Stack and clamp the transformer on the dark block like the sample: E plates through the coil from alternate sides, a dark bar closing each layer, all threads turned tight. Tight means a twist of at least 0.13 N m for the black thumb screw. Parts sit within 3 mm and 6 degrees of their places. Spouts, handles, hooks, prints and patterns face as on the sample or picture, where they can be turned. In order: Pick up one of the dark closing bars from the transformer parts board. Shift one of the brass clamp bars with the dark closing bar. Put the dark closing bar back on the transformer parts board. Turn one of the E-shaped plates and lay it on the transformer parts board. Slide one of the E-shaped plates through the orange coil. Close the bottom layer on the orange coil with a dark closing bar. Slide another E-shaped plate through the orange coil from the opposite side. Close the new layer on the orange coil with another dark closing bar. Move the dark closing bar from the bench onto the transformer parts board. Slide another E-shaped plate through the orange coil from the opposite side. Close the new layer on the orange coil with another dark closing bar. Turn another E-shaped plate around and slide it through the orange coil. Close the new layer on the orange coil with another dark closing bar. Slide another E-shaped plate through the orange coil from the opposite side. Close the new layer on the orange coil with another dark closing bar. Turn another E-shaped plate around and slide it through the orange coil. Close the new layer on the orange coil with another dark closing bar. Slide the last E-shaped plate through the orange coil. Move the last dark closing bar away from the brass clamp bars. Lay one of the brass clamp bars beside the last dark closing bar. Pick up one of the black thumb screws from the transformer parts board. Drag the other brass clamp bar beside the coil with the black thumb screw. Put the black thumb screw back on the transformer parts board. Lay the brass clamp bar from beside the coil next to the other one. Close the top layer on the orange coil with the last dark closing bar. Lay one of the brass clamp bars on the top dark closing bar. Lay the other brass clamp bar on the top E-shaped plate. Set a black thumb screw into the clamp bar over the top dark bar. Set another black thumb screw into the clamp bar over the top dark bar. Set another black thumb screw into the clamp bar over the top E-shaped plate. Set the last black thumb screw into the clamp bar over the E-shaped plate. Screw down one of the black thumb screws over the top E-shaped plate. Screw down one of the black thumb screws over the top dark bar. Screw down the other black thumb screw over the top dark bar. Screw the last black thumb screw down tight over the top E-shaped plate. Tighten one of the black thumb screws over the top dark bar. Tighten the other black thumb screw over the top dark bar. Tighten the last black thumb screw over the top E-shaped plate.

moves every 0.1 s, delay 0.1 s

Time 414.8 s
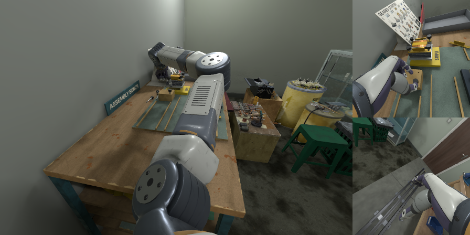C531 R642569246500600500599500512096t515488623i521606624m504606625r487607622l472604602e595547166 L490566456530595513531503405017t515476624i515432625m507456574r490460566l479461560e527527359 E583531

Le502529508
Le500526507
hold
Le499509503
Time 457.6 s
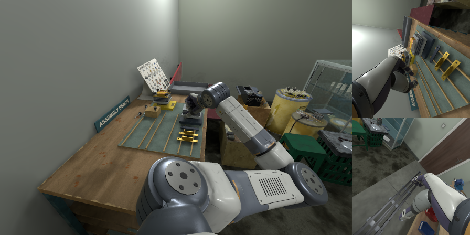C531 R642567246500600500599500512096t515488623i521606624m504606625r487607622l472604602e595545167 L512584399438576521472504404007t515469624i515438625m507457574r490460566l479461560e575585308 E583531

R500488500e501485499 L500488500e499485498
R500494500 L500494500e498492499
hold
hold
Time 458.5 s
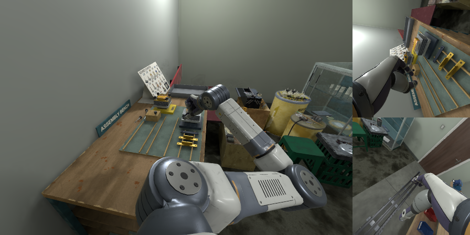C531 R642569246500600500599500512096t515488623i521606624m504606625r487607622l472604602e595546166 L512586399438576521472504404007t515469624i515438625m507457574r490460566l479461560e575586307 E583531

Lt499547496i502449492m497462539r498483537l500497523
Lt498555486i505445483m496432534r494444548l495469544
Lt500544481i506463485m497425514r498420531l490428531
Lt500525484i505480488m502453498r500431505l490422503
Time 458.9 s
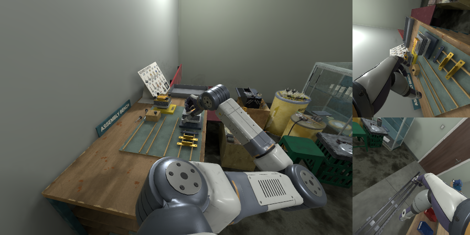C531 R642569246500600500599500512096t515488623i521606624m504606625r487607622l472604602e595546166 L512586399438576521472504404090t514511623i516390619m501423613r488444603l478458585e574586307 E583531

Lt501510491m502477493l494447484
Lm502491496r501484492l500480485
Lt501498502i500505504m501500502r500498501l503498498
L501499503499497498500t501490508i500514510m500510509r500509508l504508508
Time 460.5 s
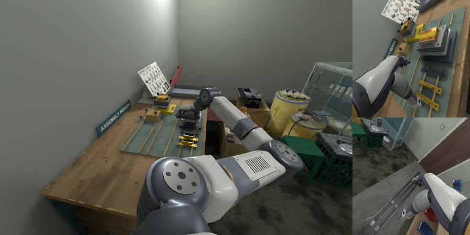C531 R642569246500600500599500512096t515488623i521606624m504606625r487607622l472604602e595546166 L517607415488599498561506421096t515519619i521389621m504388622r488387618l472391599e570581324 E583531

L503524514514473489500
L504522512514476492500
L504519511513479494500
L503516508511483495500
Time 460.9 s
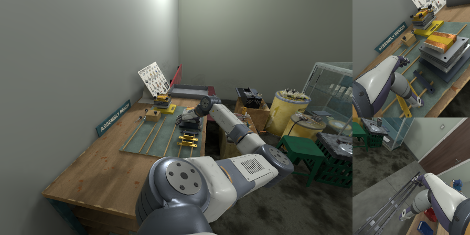C531 R642569246500600500599500512096t515488623i521606624m504606625r487607622l472604602e595546166 L519618422501599516587507451096t515518620i521388621m504388622r488387618l472390598e567587325 E583531

L502513506509486496500
L502511504506491498500
L501510503502496499500
L500507501
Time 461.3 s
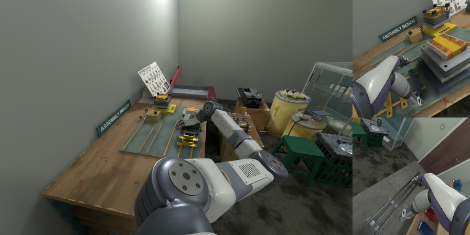C531 R642569246500600500599500512096t515488623i521606624m504606625r487607622l472604602e595546166 L520623425502596529595507471096t515518620i521388621m504388622r488387618l472390598e565591324 E583531

L500504500
L500502500500500500500
hold
hold
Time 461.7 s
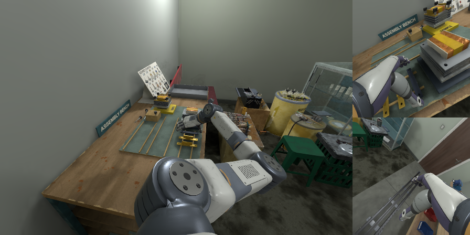C531 R642569246500600500599500512096t515488623i521606624m504606625r487607622l472604602e595546166 L520626426502596529596507472096t515518620i521388621m504388622r488387618l472390598e565592324 E583531

L500503500
L500507500
L500510500
L500509500
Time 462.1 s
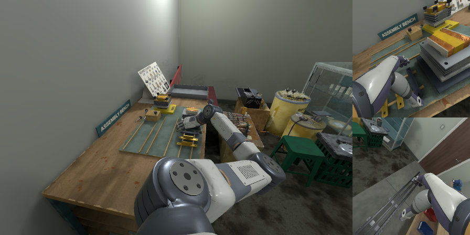C531 R642569246500600500599500512096t515488623i521606624m504606625r487607622l472604602e595546166 L520628426502596529596507472096t515518620i521388621m504388622r488387618l472390598e564593324 E583531

L499506501
L498503501
hold
L499500500
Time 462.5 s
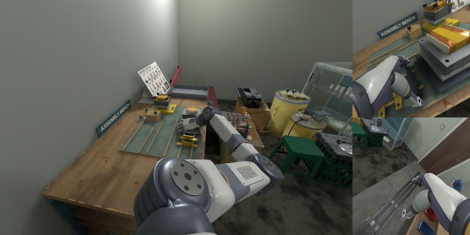C531 R642569246500600500599500512096t515488623i521606624m504606625r487607622l472604602e595546166 L519630426502596529596507472096t515518620i521388621m504388622r488387618l472390598e563594324 E583531

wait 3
Lm500507502
Lm500509502
Lm500509501
Lm500509501
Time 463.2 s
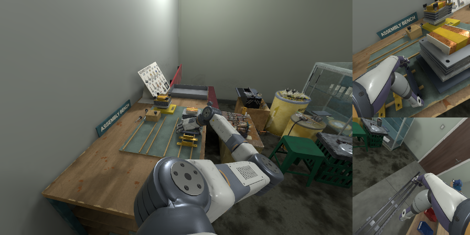C531 R642569246500600500599500512096t515488623i521606624m504606625r487607622l472604602e595546166 L519630426502596529596507472096t515518620i521388621m504393624r488387618l472390598e563594324 E583531

Lm500509501
Lm500509500
Lm500509500
Lm500509500
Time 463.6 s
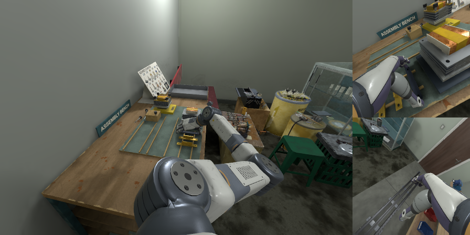C531 R642569246500600500599500512096t515488623i521606624m504606625r487607622l472604602e595546166 L519630426502596529596507472096t515520619i521388621m504400624r488387618l472390598e563594324 E583531

Lm500509500
hold
Lt499497501
hold
L500499500
L500492500
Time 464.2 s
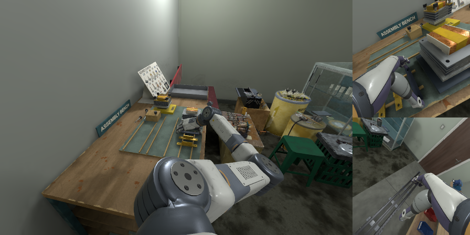C531 R642569246500600500599500512096t515488623i521606624m504606625r487607622l472604602e595546166 L519630426502596529596507472096t516521619i521388621m503403624r488387618l472390598e563594324 E583531

L500484500
L499474500e506485503
L499465500e507481504
L500456500e507478505
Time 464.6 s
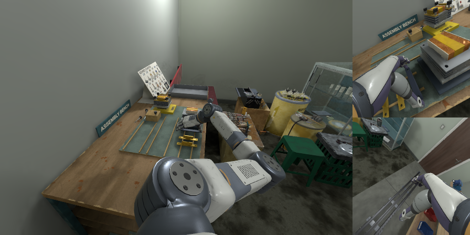C531 R642569246500600500599500512096t515488623i521606624m504606625r487607622l472604602e595546166 L519624426502596529596507472096t516521619i521388621m503403624r488387618l472390598e565591325 E583531

L500450501e506475507
L500447505e504471511
L502449511
L505460527
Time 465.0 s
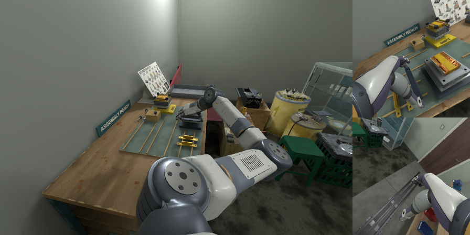C531 R642569246500600500599500512096t515488623i521606624m504606625r487607622l472604602e595546166 L519604427502596530596507472096t516521619i521388621m503403624r488387618l472390598e567581328 E583531

L507477542
L508491552
L508498555
L508500549501500500500
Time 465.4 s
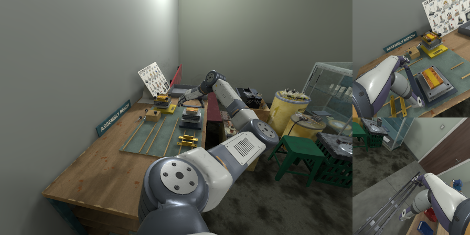C531 R642569246500600500599500512096t515488623i521606624m504606625r487607622l472604602e595546166 L522592442502596529596507472096t516521619i521388621m503403624r488387618l472390598e559571342 E583531

L507501541
L507503536501500499500
L505514529
L503526521
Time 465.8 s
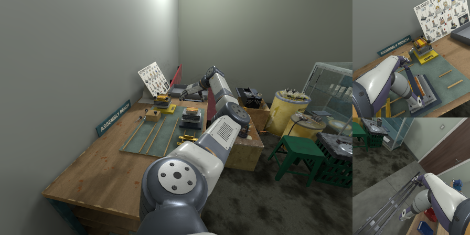C531 R642569246500600500599500512096t515488623i521606624m504606625r487607622l472604602e595546166 L525592460501596529596508472096t516521619i521388621m503403624r488387618l472390598e542564357 E583531

L502530511
L502526503
L502518499
L502512499
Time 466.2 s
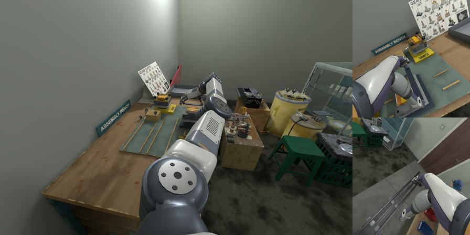C531 R642568246500600500599500512096t515488623i521606624m504606625r487607622l472604602e595546166 L526604466502596529596507472096t516521619i521388621m503403624r488387618l472390598e533564362 E583531

L500506500
L499503500
hold
hold
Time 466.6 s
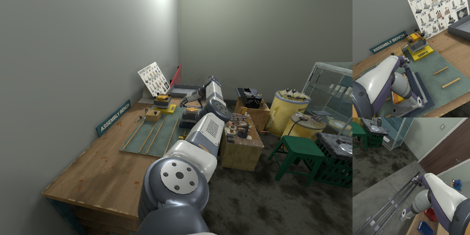C531 R642568246500600500599500512096t515488623i521606624m504606625r487607622l472604602e595546166 L526607466502595530596507472096t516521619i521388621m503403624r488387618l472390598e532566362 E583531

hold
L501503499501500500500
L500507497502501500500
L500508496
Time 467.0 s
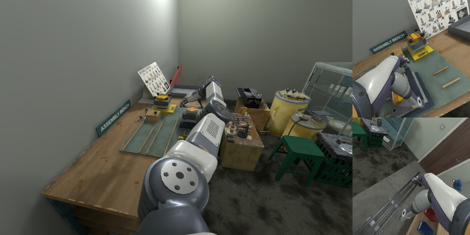C531 R642568246500600500599500512096t515488623i521606624m504606625r487607622l472604602e595546166 L526607466502595530596507472096t516521619i521388621m503403624r488387618l472390598e533567362 E583531

L500506497
Le503500497
L499501498
hold
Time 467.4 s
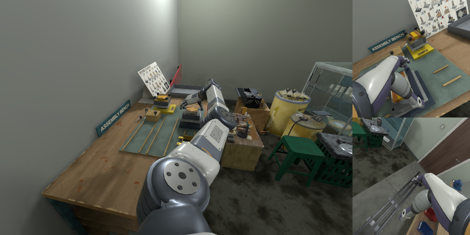C531 R642569246500600500599500512096t515488623i521606624m504606625r487607622l472604602e595546166 L526610465502595531596507471096t516521619i521388621m503403624r488387618l472390598e537571359 E583531

hold
hold
hold
hold
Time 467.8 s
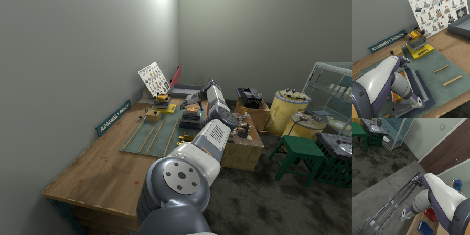C531 R642569246500600500599500512096t515488623i521606624m504606625r487607622l472604602e595546166 L526610464502595531596507471096t516521619i521388621m503403624r488387618l472390598e538571359 E583531

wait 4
Lt500499500m500491499r500505503
Lt500499500
Lt500501500m500491499r500506503
Lt500501500m500494499r500504501
Lm500498501
